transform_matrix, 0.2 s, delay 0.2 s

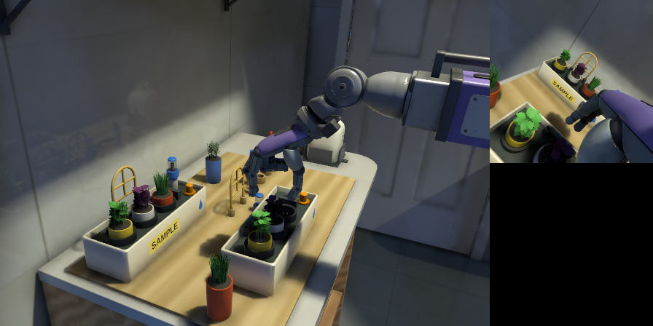R 627 214 161, -4 7 -100, 90 44 -1, 56, tips 15 11 122, 24 83 123, 6 82 123, -8 31 76, -17 31 66. Camera 230 766 519, 59 -70 -41, -75 -66 3
matrix: -0.442 0.896 -0.044 0.627 0.894 0.444 0.066 0.214 0.079 -0.010 -0.997 0.161; gripper: 0.056; thumb: 0.015 0.011 0.122; index: 0.024 0.083 0.123; middle: 0.006 0.082 0.123; ring: -0.008 0.031 0.076; little: -0.017 0.031 0.066

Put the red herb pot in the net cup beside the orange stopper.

matrix: -0.360 0.932 -0.033 0.609 0.929 0.362 0.077 0.305 0.083 -0.003 -0.997 0.178; index: 0.024 0.082 0.123; ring: -0.008 0.031 0.077; little: -0.018 0.032 0.071
